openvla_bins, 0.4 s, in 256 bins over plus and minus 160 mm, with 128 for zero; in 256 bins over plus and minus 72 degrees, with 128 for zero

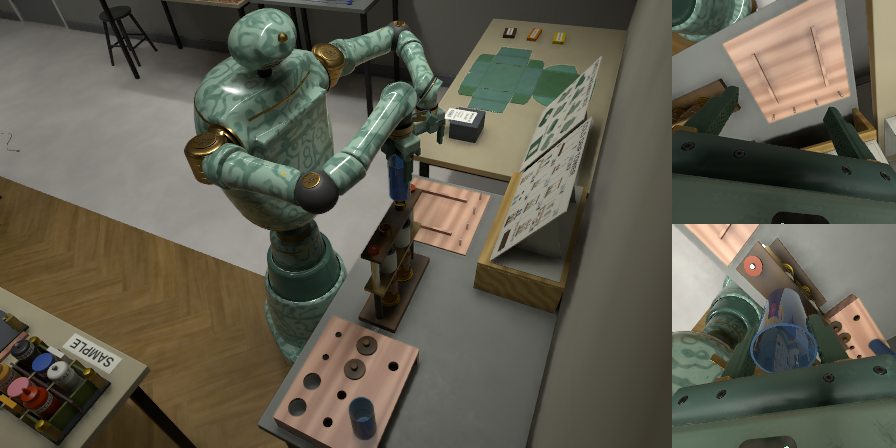R 164 -137 1208, 11 69 72, 53 57 -63, 57. L 288 -252 1509, 11 69 72, 89 -40 24, 100. Base. Camera 1234, -11 -69 -72

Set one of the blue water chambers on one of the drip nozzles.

128 130 130 128 128 128 112 128 128 128 128 128 128 233 128 128 128
